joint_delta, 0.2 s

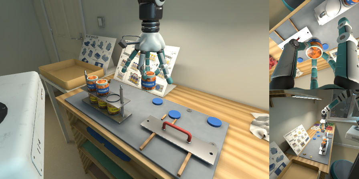R joints -19 19 113 0 48 -7, 517 157 1052, 1 0 -100, 89 45 1, 46, tips 0 -31 147, 97 -32 141, 19 26 146, -18 25 147, -97 -32 142. Torso joints 753. Base. Camera 227 -247 1252, 43 76 -48, 87 -49 -1

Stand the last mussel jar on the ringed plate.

R447442529507534544485t500506498i500500500m497496498r503496498l496499497 B500500500
